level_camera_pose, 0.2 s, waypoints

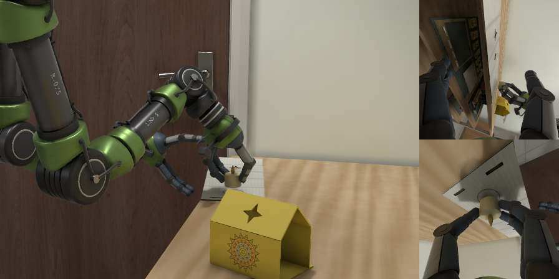R 58 420 1510, 21 91 35, -86 0 51, 30, tips 0 -23 145, 12 23 146, -12 24 146. L -33 451 1710, 90 27 -33, 23 -96 -17, 126, tips 0 75 145, 12 -74 147, -12 -74 146. Base. Camera 465, 0 22 98, 100 -2 0
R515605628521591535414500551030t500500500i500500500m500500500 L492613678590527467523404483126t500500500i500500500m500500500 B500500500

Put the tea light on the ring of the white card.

R515605627521591535414500551015t500512496i500490497m500490497 L491614692600505493505400496126t500499500
